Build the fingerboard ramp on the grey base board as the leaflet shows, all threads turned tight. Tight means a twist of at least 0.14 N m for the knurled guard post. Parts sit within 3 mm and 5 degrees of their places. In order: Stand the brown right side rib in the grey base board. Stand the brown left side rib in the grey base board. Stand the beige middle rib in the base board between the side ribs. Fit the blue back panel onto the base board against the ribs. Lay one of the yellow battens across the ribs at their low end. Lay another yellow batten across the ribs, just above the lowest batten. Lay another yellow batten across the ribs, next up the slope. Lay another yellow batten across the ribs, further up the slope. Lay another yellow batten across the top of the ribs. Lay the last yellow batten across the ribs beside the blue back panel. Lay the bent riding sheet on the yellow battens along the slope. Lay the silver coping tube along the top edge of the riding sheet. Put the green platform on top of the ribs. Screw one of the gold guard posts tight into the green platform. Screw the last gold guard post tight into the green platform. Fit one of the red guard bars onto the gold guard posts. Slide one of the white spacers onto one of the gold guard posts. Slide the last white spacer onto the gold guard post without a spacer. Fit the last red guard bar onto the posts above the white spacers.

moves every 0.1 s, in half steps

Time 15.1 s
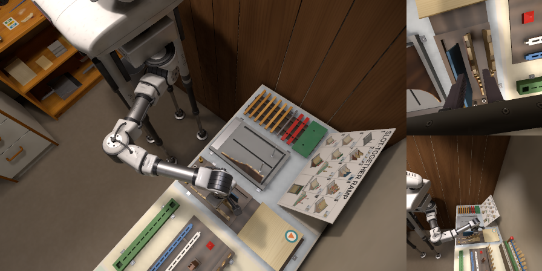C566 R496748290500600499435499424030e412694323

R504566501
R504556501500500500500
R502532500
R500512502
R500500500
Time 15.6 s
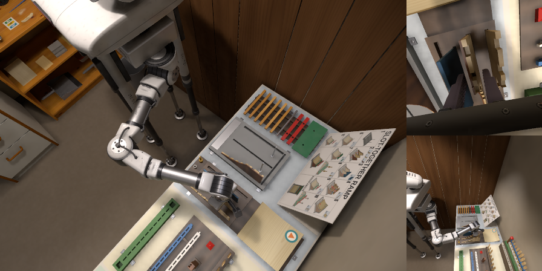C566 R497759290499600500434500425030e412701322

R500500500500500500477
hold
hold
hold
hold
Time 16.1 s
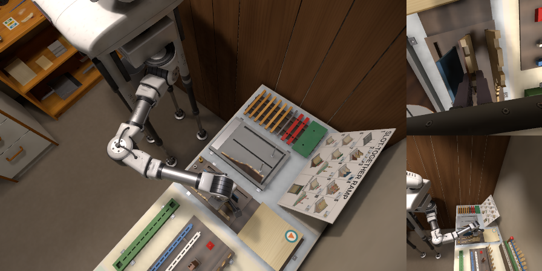C566 R497759290499600500434500425009e412701322

hold
R500498500500500500497
R500498500500500500504
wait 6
R500464500
R500426500
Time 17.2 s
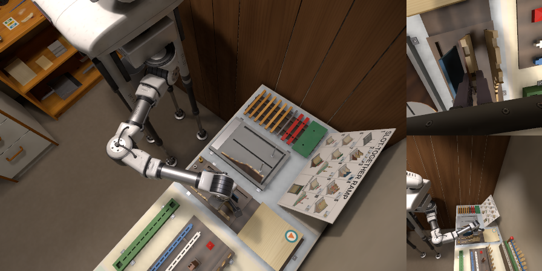C566 R497754290499600500434499425009e412699322

R500400502
R500394502
R503392503
R512396511
R534422537
